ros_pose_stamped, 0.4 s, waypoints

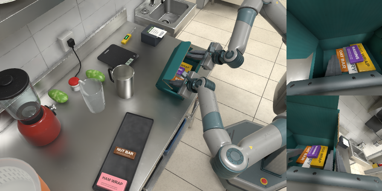R 625 70 166, 82 -34 -47, -11 -89 45, 9. L 662 197 50, 67 -39 -63, -10 -89 44, 0. Base. Camera 459 981 968, 27 -55 -79, -91 -42 -1
right_pose: {position: {x: 0.6255, y: 0.0703, z: 0.1662}, orientation: {x: 0.856, y: 0.061, z: 0.460, w: 0.229}}
right_gripper: {position: 0.0092}
left_pose: {position: {x: 0.6622, y: 0.1971, z: 0.0498}, orientation: {x: 0.902, y: 0.038, z: 0.363, w: 0.231}}
left_gripper: {position: 0.0000}
base: {forward: 0.0000, left: 0.0000, turn_left: 0.000}

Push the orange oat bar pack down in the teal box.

right_pose: {position: {x: 0.6218, y: 0.0407, z: 0.1291}, orientation: {x: 0.870, y: 0.014, z: 0.471, w: 0.145}}
right_gripper: {position: 0.0075}
left_pose: {position: {x: 0.6612, y: 0.1871, z: 0.0409}, orientation: {x: 0.916, y: 0.001, z: 0.374, w: 0.143}}
left_gripper: {position: 0.0044}
base: {forward: -0.0001, left: 0.0000, turn_left: 0.000}
